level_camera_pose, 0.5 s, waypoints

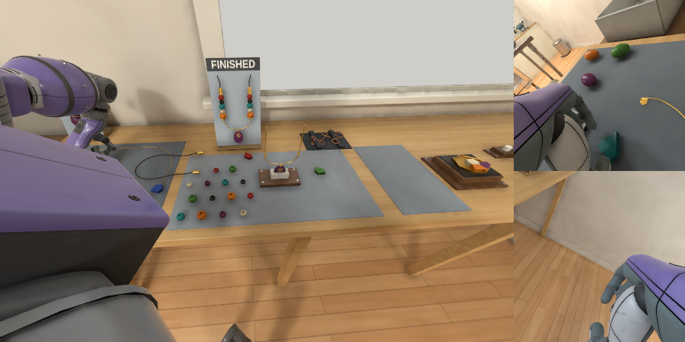R 650 226 -94, 0 100 0, 99 0 -11, 16, tips 17 25 107, 17 69 108, 6 43 74, -10 40 66. L -507 371 414, 0 100 0, 48 0 88, 23, tips 17 -20 106, 17 -74 108, 6 -43 74, -10 -40 66. Base. Head 40 46. Camera 392, 0 71 70, 100 0 0
R662556227500600500599500489016t500500500i500500500m500500500r500500500 L373593353500600500548500588023t500500500i500500500m500500500r500500500 B500500500 E500500

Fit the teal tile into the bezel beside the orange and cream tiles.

R662556227500600500599500489017 L372597354500600500548500588019t500497500i500503500m499500500
